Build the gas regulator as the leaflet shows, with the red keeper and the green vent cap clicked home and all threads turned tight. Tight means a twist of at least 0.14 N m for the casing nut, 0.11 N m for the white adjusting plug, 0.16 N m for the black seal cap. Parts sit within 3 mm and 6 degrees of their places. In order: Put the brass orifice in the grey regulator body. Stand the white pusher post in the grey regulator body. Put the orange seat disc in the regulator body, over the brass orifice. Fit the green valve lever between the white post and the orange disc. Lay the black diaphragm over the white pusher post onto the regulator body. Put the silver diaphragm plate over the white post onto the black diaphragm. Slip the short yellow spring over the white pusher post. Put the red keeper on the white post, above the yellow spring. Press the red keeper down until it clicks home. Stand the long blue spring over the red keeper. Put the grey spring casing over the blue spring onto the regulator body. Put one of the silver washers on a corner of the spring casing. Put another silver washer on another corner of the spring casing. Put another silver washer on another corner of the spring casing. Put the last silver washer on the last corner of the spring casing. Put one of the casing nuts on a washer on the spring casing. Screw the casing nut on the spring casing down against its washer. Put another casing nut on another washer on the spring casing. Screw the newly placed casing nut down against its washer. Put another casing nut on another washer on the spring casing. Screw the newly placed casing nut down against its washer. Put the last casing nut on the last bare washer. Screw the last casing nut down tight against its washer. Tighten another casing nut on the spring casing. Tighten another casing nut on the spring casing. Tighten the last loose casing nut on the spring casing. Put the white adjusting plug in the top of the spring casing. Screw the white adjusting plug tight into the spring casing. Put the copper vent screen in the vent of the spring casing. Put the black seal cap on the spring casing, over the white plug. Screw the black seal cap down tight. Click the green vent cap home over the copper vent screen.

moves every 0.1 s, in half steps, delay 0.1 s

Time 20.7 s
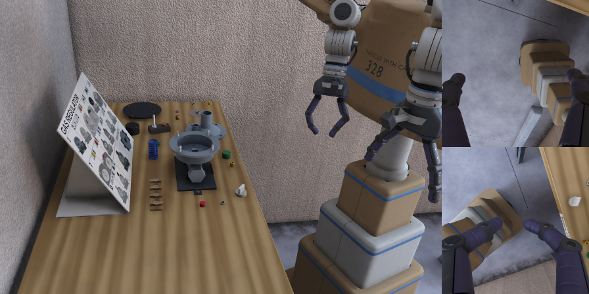C530 R578618490493596472403500524023t500477645i500517644e550529545 L592597407500600500453500588126t500575646i500426647e646517403

hold
hold
B501494503
B502485509
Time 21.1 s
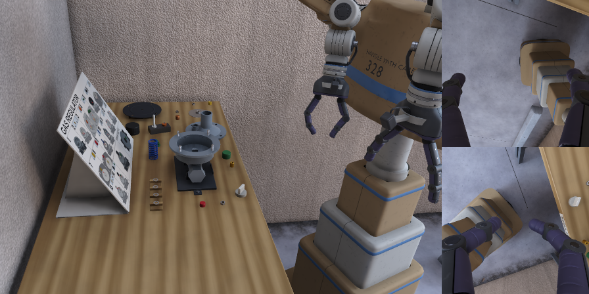C530 R578618490493596472403500524035t500474646i500525646e550529545 L592597407500600500453500588126t500575646i500426647e646517403

B504475515
B506467519
B507459524
B509451530
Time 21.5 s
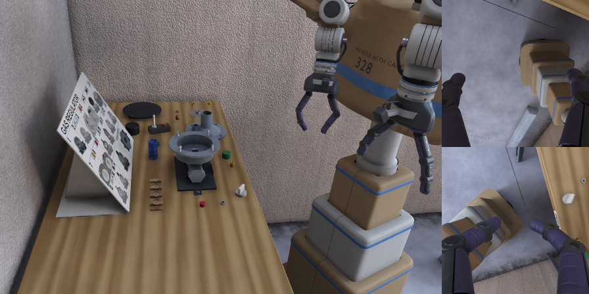C530 R572618497494596471402500520035t500474646i500526646e542529550 L590597415500600500448500586126t500575646i500426647e644517412

R503498503500498500500 B510444533
B511439536
B512435538
B513434539
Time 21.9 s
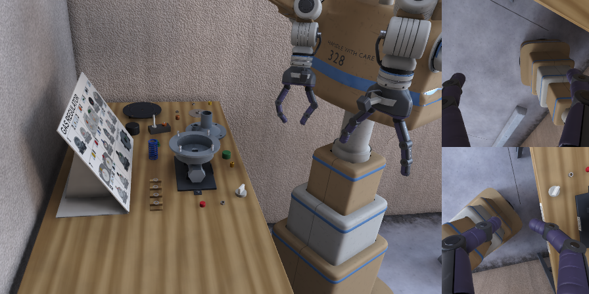C530 R559618509498596471400500509035t500474646i500526646e525529558 L585597429500600500440500580126t500575646i500426647e640517430

B513433540
B512434539
R501496502 B512436537
B511438536
